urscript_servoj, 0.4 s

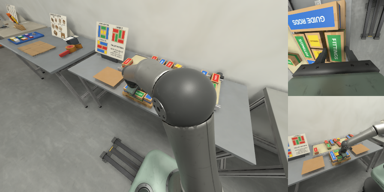R joints -68 26 -11 98 -10 45 -25, 364 461 34, 28 5 -96, -96 1 -28, 60. Torso joints 356. Base. Camera -2 188 550, 55 32 -78, 50 -86 0
servoj([-1.1932, 0.4606, -0.1957, 1.7135, -0.1765, 0.7889, -0.4285])
rq_move(117)
set_torso([0.356])
set_base([0.000, 0.000, 0.0000])

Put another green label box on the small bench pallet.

servoj([-1.2324, 0.4969, -0.2529, 1.6646, -0.1994, 0.8365, -0.4201])
set_base([0.000, 0.000, 0.0001])
